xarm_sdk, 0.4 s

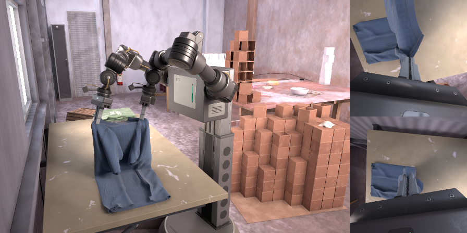R 647 24 1099, 33 6 -94, 17 -99 0, 4. L 436 72 1099, 22 -15 -96, -57 -82 0, 3. Base. Camera 1005 1247 1467, -52 -81 -27, -84 55 0
right.set_servo_cartesian([646.6, 23.8, 1098.6, 179.9, -19.8, 9.7])
right.set_gripper_position(30)
left.set_servo_cartesian([435.8, 72.3, 1098.7, -179.9, -15.6, -34.9])
left.set_gripper_position(26)
base.move(0.0, 0.0, 0.0)

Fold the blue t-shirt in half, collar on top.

right.set_servo_cartesian([650.3, 43.7, 1092.0, 179.8, -20.1, 9.7])
right.set_gripper_position(9)
left.set_servo_cartesian([439.8, 92.8, 1091.5, -180.2, -14.7, -34.4])
left.set_gripper_position(2)
